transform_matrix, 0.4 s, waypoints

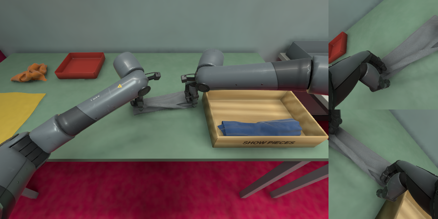R 602 -121 51, -28 -6 -96, 94 20 -29, 30, tips 16 24 124, 26 70 125, 6 70 124, -15 70 121. L 579 105 54, -29 -7 -96, -93 -23 29, 29, tips 17 -24 124, 26 -69 125, 6 -69 124, -15 -69 121. Base. Head 0 49. Camera 129 0 536, 66 0 -75, 0 -100 0
right matrix: -0.211 0.937 -0.280 0.602 0.978 0.203 -0.058 -0.121 0.003 -0.286 -0.958 0.051; gripper: 0.030; thumb: 0.016 0.024 0.124; index: 0.026 0.070 0.125; middle: 0.006 0.070 0.124; ring: -0.015 0.070 0.121
left matrix: 0.235 -0.929 -0.286 0.579 -0.972 -0.225 -0.069 0.105 0.000 0.294 -0.956 0.054; gripper: 0.029; thumb: 0.017 -0.024 0.124; index: 0.026 -0.069 0.125; middle: 0.006 -0.069 0.124; ring: -0.015 -0.069 0.121
base: 0.000 0.000 0.000
head: 0.002 0.849

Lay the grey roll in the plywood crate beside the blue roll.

right matrix: -0.211 0.926 -0.314 0.598 0.978 0.200 -0.066 -0.120 0.002 -0.321 -0.947 0.050; index: 0.025 0.070 0.125; middle: 0.006 0.071 0.125
left matrix: 0.236 -0.919 -0.315 0.569 -0.972 -0.221 -0.081 0.102 0.004 0.325 -0.946 0.054; index: 0.026 -0.070 0.125; ring: -0.015 -0.069 0.120
head: 0.003 0.848
